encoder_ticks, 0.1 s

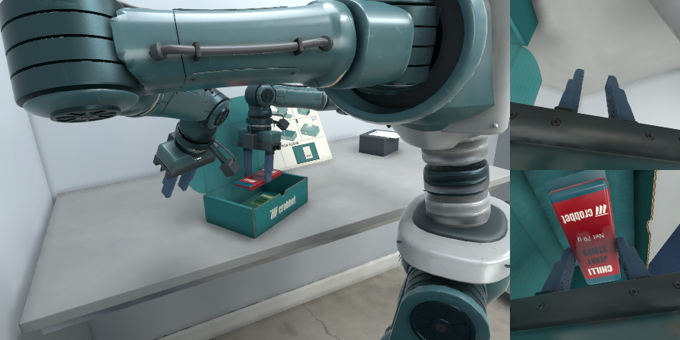R joints 58 27 -69 101 65 -92 -19, 435 -58 108, 2 14 -99, -100 9 0, 55. L joints 95 62 -113 132 44 -62 78, 448 215 174, 58 -7 -81, 11 99 -1, 30. Torso joints 492. Base. Camera -53 646 421, 54 -77 -33, -83 -56 -7
2705,2351,1268,3194,2787,998,1835,55,3133,2756,766,3545,2544,1340,2935,30,492,0,0,2048

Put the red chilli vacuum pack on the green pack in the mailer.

2678,2348,1252,3172,2760,1032,1822,51,3133,2757,766,3545,2544,1340,2935,30,492,0,0,2048
